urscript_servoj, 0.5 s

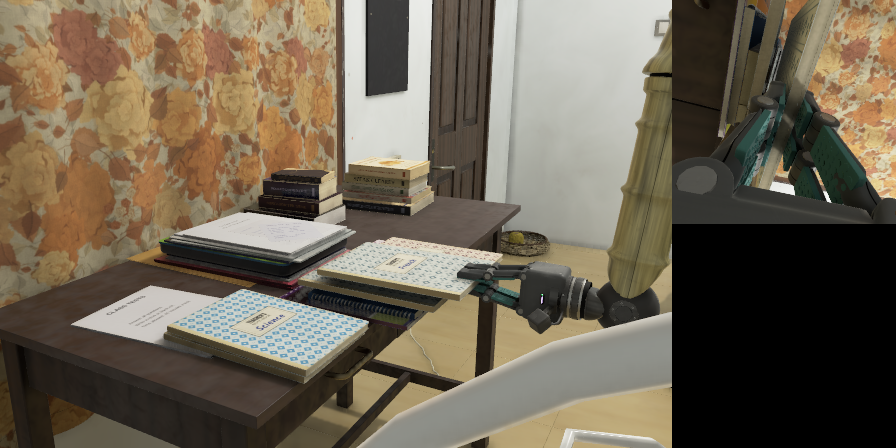R joints 123 -4 6 113 41 86 82, 826 -275 66, 83 -56 2, -2 1 100, 10. Torso joints 503. Base. Camera 1116 668 426, -7 -96 -27, -100 8 -1
servoj([2.1430, -0.0711, 0.1045, 1.9803, 0.7142, 1.4992, 1.4286])
rq_move(232)
set_torso([0.503])
set_base([0.000, 0.000, 0.0000])

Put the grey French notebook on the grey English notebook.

servoj([2.1088, -0.0669, 0.0997, 1.9544, 0.7147, 1.5059, 1.4322])
rq_move(172)
